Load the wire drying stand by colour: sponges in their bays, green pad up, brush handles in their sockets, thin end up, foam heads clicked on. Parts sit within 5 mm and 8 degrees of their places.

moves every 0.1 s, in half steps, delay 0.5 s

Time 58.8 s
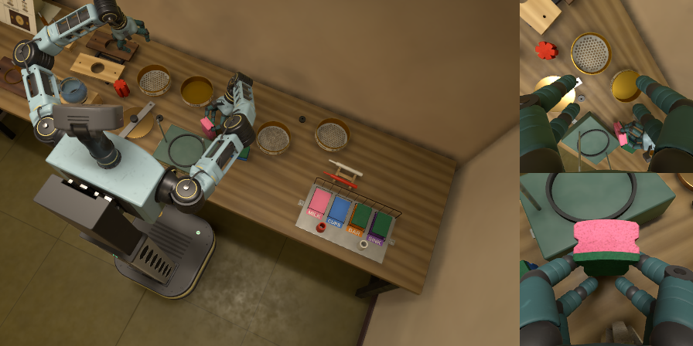C568 R466860447446573458438500579036t519474631i519526630m481518629r481482629e494790400 L398794495512596527587477543063t519539631i519460631m481460631r481540631e326773455

Ri500496500
R500488496m500502500r500498500
R502472496i500496499m500501500r500499500
R509446491503498499500
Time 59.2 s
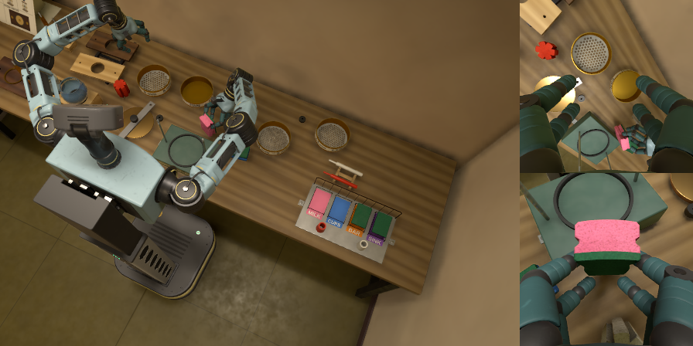C568 R466855447446573458438500579039t519473631i519528631m481521630r481479630e496785399 L398794495512596527587477543063t519539631i519460631m481460631r481540631e326773455

R520422481507498494500
R543410465514496489500
R568416443522494481500m500501500
R589434427529490476500r500499500
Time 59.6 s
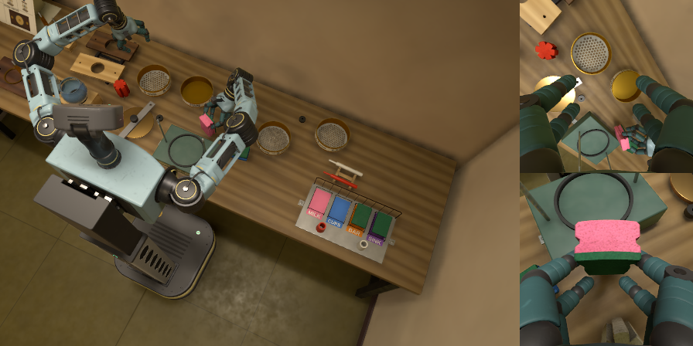C568 R466855447446573458438500579041t519472631i519530632m481523631r481477631e496785399 L398794495512596527587477543063t519539631i519460631m481460631r481540631e326773455

R603456416534488474500
R609476412535488472500e573458366
R611492408536488470500e571492357
R611500408536488470500e564518349
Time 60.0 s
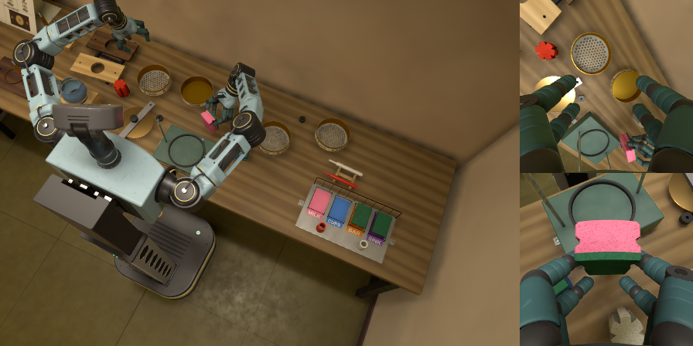C568 R470843444450577461437499578041t519472631i519530631m481523631r481477631e502776394 L398794495512596526587477543063t519539631i519460631m481460631r481540631e326773455

R612504411537488468500e552540345
R612506411537488468500
R610508410537488468500
R610508410537488468500
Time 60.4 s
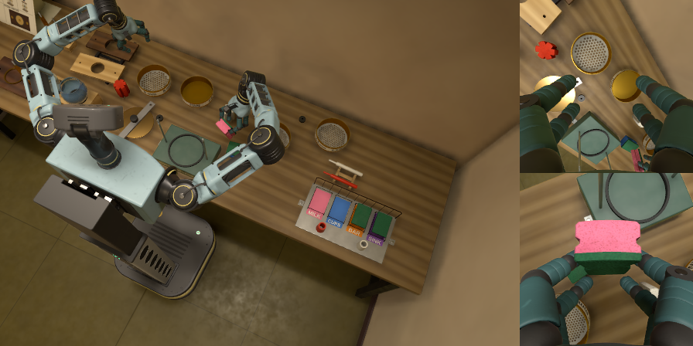C568 R487836431464590475432493573042t519472631i519530631m481524631r481476631e515764375 L398794495512596527587477543063t519539631i519460631m481460631r481540631e326773455

R611508408537488468500
R613508409537488467500
R613508409536490466500
R614510407536490466500
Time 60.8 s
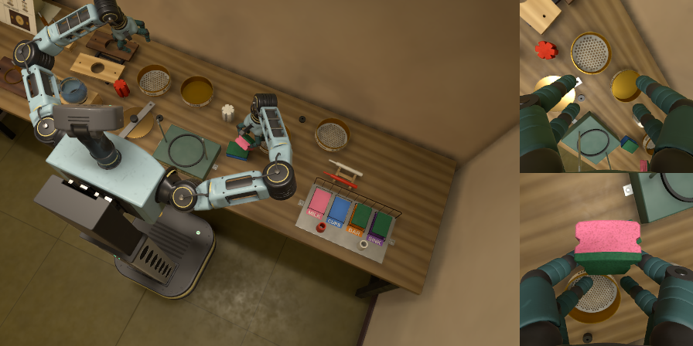C568 R506837417481598494427490567042t519472631i519530631m481524631r481476631e525768349 L399794495512596527587477543063t519539631i519460631m481460631r481540631e326773455

R612510406535490468500
R612510406535490468500
R612512406535490468500
R614514405536490466500e412558428
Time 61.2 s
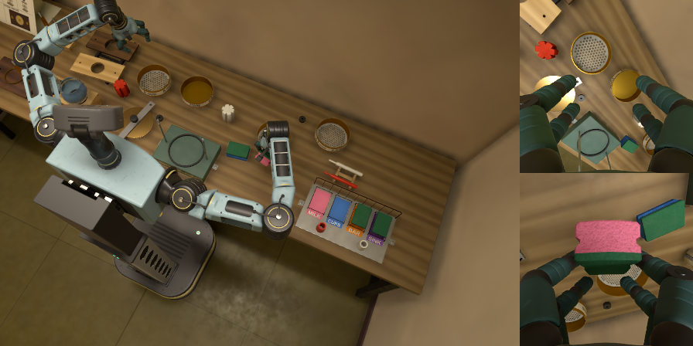C568 R525838404497599515420488559042t519472631i519530631m481524631r481476631e524781322 L399794495512596527587477543063t519539631i519460631m481460631r481540631e326773455

R614522405536490466500e419556447
R608532409535490468500e429554463
R598544417531492470500e445550481
R583558430527494475500e459548494
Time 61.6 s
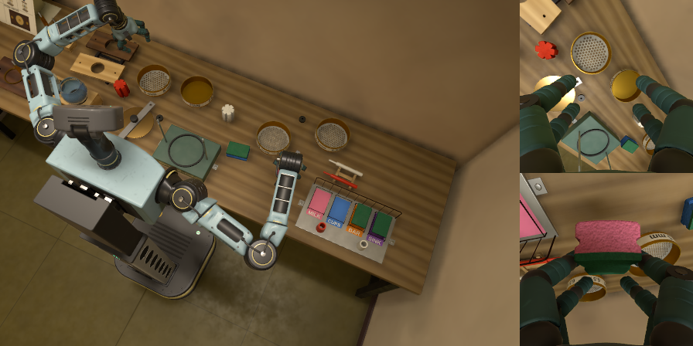C568 R544839390512592536415490552042t519472631i519530631m481524631r481476631e512795301 L399794495512596527587477543063t519539631i519460631m481460631r481540631e326773455

R563572445520496481500e473544505
R543576460513498486500
R524570476
R510550487
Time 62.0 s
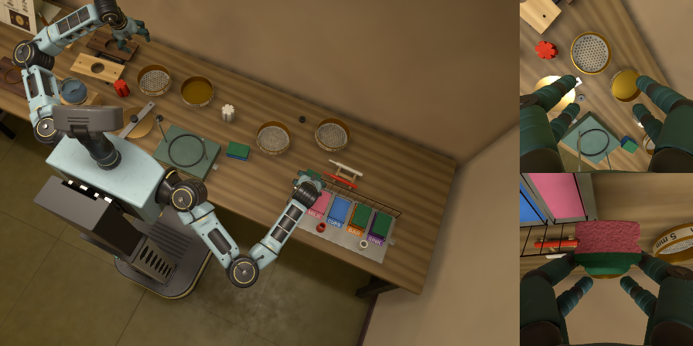C568 R562843376523580556411495545042t519472631i519530631m481524631r481476631e498804291 L399794495512596527587477543063t519539631i519460631m481460631r481540631e326773455

R503528495
hold
hold
hold
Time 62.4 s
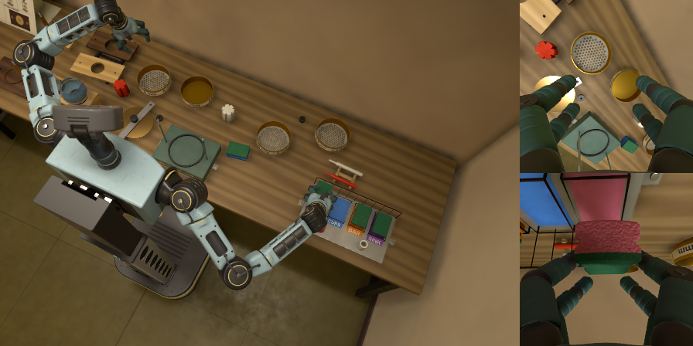C568 R573854368529570565409499542042t519472631i519530631m481524631r481476631e493812290 L399794495512596527587477543063t519539631i519460631m481460631r481540631e326772455

hold
hold
hold
R496498498
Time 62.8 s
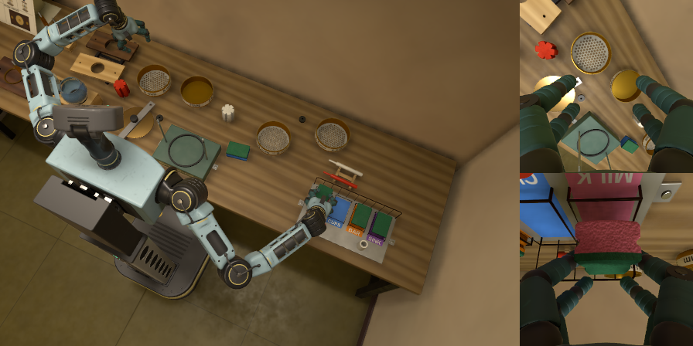C568 R574859368530569565409500542042t519472631i519530631m481524631r481476631e493813291 L399794495512596527587477543063t519539631i519460631m481460631r481540631e326772455

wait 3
R500508504503500499500
R503518508503500497500
R505528509503500497500
R501534507e501518512
R500534504
R498530499i500496499
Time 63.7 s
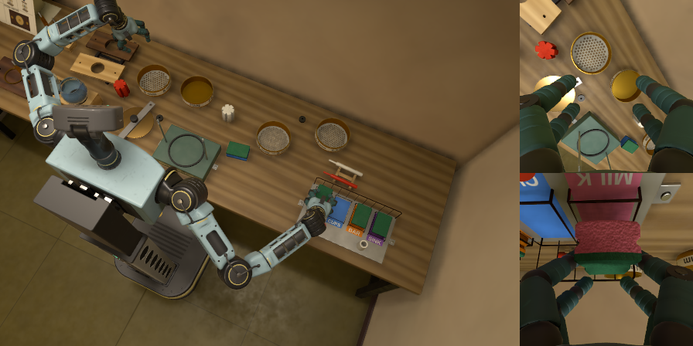C568 R574859367530570565409500542042t519472631i519530631m481524631r481476631e493813291 L399794495512596527587477543063t519539631i519460631m481460631r481540631e326772455

R498520499t500499500i500499500m500504501r500496501
Rt500493500i500505500m500510501r500490501
Rt500489500i500508500m500514501r500486501
Rt500490500i500508500m500513500r500486500
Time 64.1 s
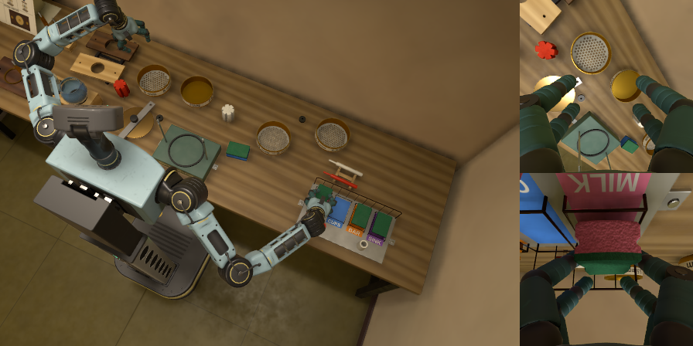C568 R575864369531568566409500542042t519472631i519530631m481524631r481476631e493815292 L399794495512596527587477543063t519539631i519460631m481460631r481540631e326772455

Rt500492499i500506499
Rt500497499i500503499m500504499r500496499
Ri500501500
Rt500501500
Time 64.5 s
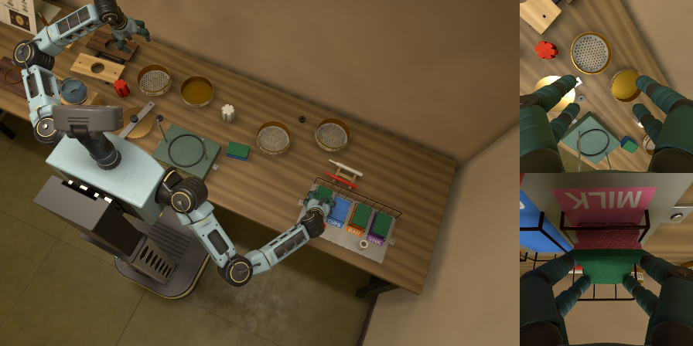C568 R575867369531568567409500542049t518469631i519534632m481529631r481471631e493817293 L399794495512596527587477543063t519539631i519460631m481460631r481540631e326773455

hold
Ri500499500
hold
hold
R498492499
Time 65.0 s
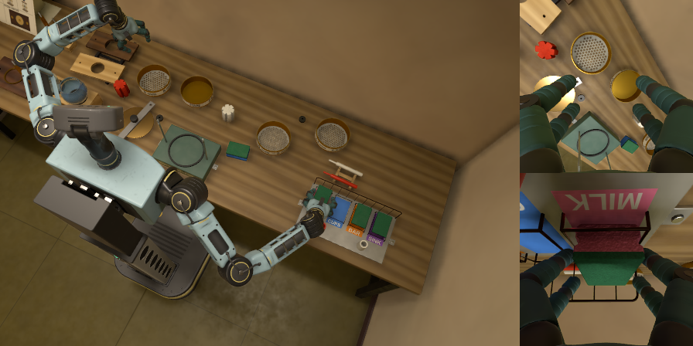C568 R575867369531568566409500542065t518459631i519540631m481539631r481460631e493817294 L399794495512596527587477543063t519539631i519460631m481460631r481540631e326773455

R498486499t500505500i500495500m500495500r500505500
R498486499
Rt500505500i500495500m500495500r500505500
Rt500501500i500499500m500499500r500501500
Rt500504500i500494500m500494500r500506500
Rt500508499i500488498m500489499r500511499
R497498497t500510499i500484498m500486498r500514498
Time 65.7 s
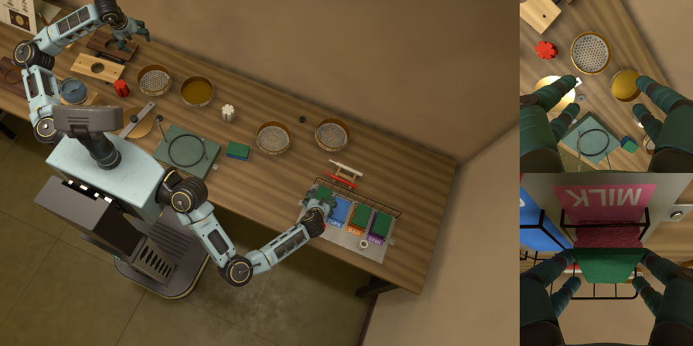C568 R575866369531568566409500542059t518463631i519538631m481538631r481462631e493816293 L399794495512596527587477543063t519539631i519460631m481460631r481540631e326773455

R496498489t500510498i500485497m500487497r500513497
R492498483t500508499i500489498m500493499r500507499e493494490
R494504489t500506500i500493499m500498500r500502500e499490493
R497512497i500495499m500502501r500498501e506488496
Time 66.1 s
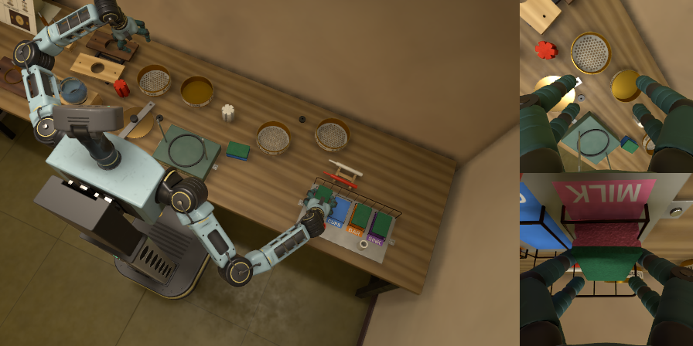C568 R575866369531568566409500542053t519466631i519535631m481533631r481467631e493816293 L399794495512596527587477543063t519539631i519460631m481460631r481540631e326773455

R499512502t500499501i500500501m500507502r500493502e508492502
Rt500491501i500508501m500515502r500485502e506496501
Rt500486500i500514500m500520501r500480501
Rt500485500i500514500
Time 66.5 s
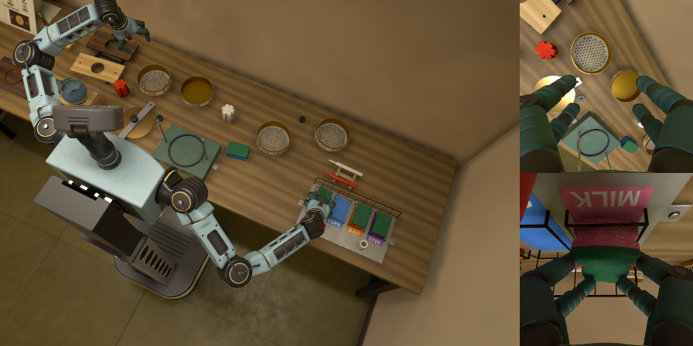C568 R574866368531568566409500542038t519472630i519527630m481520629r481480629e492816292 L399794495512596527587477543063t519539631i519460631m481460631r481540631e326773455

Rt500488499i500515500m500510500r500490500
Rt500496500i500506500
Rt501500500i500501500
Rt500501500
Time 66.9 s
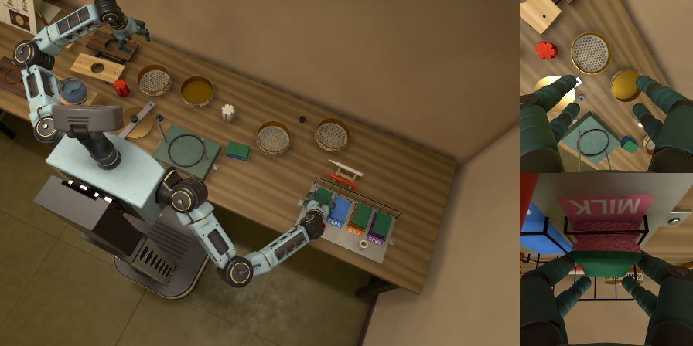C568 R574867368531568566409500542044t518470631i519530631m481529631r481471631e493814292 L399794495512596527587477543063t519539631i519460631m481460631r481540631e326773455

hold
hold
hold
R498480499
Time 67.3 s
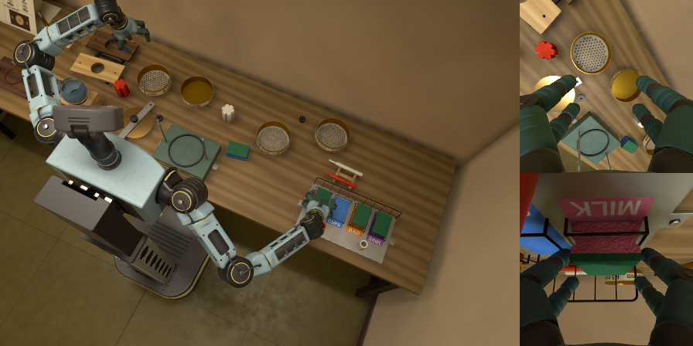C568 R574867368531568566409500542071t519457631i519544631m481542631r481458631e493814292 L399794495512596527587477543063t519539631i519460631m481460631r481540631e326773455

R495460502500498500500
R484432510496490498500
R468416521491482496500e502468486
R450418532486472491500
R437430541482464492500m500501500r500499500
R430448547480458491500
R428462550478456490500e522472501
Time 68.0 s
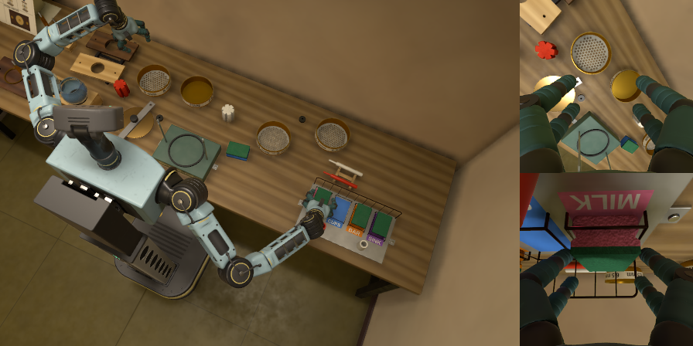C568 R574866368531568566409500542070t518457631i519543631m481542631r481458631e493813291 L399794495512596527587477543063t519539631i519460631m481460631r481540631e326773455

R426474550478456490500e523478506
R426482550478456490500e526480510
R425486551480456491500e531478514
R425490551478456490500e535476519
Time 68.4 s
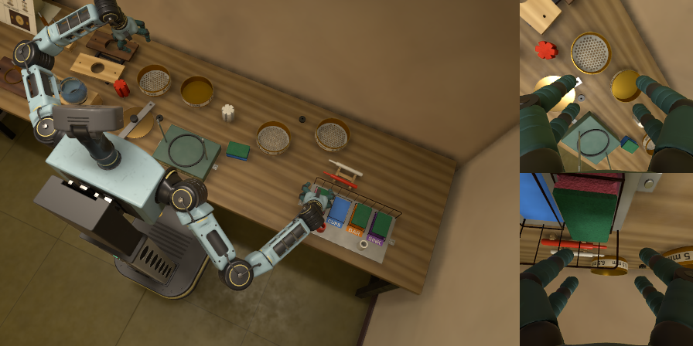C568 R568853372525572565405506530070t518457631i519543631m481542631r481458631e494808289 L399794495512596527587477543063t519539631i519460631m481460631r481540631e326772455

R424494551478456490500
R424496549478456490500
R426498550478456490500
R426500550478458490500
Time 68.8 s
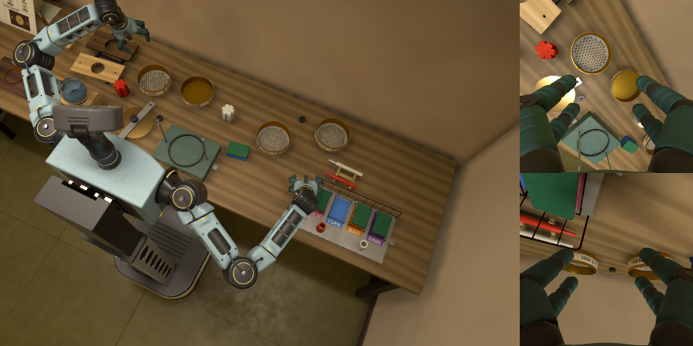C568 R556848380513579560401514504070t518457631i519543631m481543631r481457631e497803289 L399794495512596527587477543063t519539631i519460631m481460631r481540631e326773455

R425500551478458490500e552472550
R424500551477458492500
R424498549480456491500
R424500549478456490500
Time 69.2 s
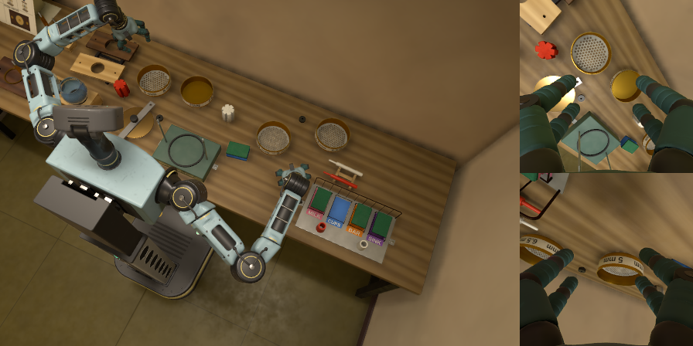C568 R543847389505585552404519478070t518457631i519543631m481543631r481457631e504799293 L399794495512596527587477543063t519539631i519460631m481460631r481540631e326773455

R424500549478456490500
R424502551478458490500
R424502551478458490500
R424504551478458490500
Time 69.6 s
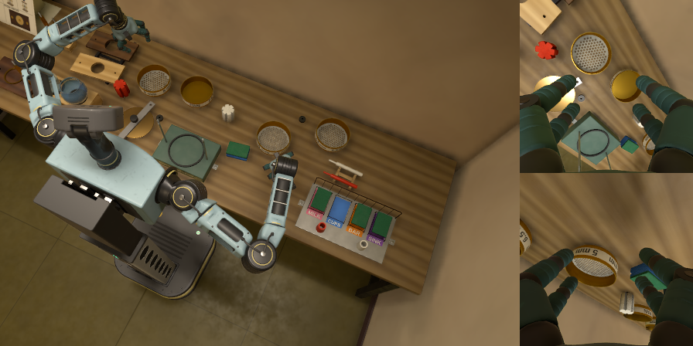C568 R531847397498591541414520453070t518457631i519543631m481543631r481457631e512794300 L399794495512596527587477543063t519539631i519460631m481460631r481540631e326773455

R424506551479456493500
R424510549479458493500
R430512547482460492500
R434514542482462492500
